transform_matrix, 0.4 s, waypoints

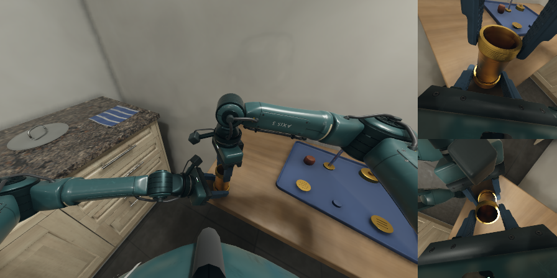R 395 -46 97, -1 1 -100, 96 26 -1, 51. L 392 -40 19, 31 -81 -50, -93 -36 0, 57. Base. Camera 115 0 451, 78 0 -63, 0 -100 0
right matrix: -0.264 0.965 -0.013 0.395 0.965 0.264 0.010 -0.046 0.013 -0.010 -1.000 0.097; gripper: 0.051
left matrix: 0.183 -0.933 0.310 0.392 -0.468 -0.359 -0.807 -0.040 0.865 0.003 -0.503 0.019; gripper: 0.057
base: 0.000 0.000 0.000

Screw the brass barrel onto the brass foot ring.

right matrix: -0.059 0.998 -0.012 0.396 0.998 0.059 0.009 -0.046 0.009 -0.012 -1.000 0.096; gripper: 0.044
left matrix: 0.183 -0.935 0.303 0.391 -0.474 -0.354 -0.806 -0.041 0.861 0.004 -0.509 0.019; gripper: 0.047
